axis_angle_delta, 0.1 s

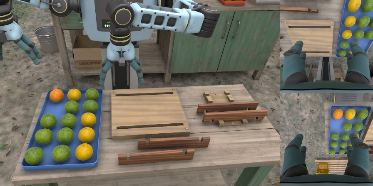R 347 -360 263, 0 0 -100, 0 100 0, 112, tips 19 -66 131, 19 66 131, -19 66 131, -19 -66 131. L 442 -6 239, 0 0 -100, 0 -100 0, 112, tips 19 66 131, 19 -66 131, -19 -66 131, -19 66 131. Base. Camera 1055 -17 692, -76 9 -65, 10 99 3

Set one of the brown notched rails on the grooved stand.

right position: 0.0 0.0 -3.2; rotation: -0.67 -0.73 0.15 0.1
left position: 0.0 0.1 -3.2; rotation: -0.79 -0.61 0.08 0.1
base: 0.0 0.0 0.0
